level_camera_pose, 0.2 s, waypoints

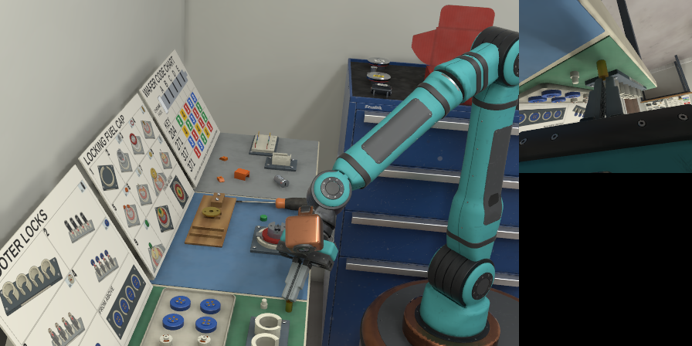R 104 786 1165, -33 69 -64, 88 -1 -47, 4. Camera 1627, 2 41 91, 100 -5 0
R526697541467569436588499453004

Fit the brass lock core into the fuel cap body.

R526694542465569437588500452000
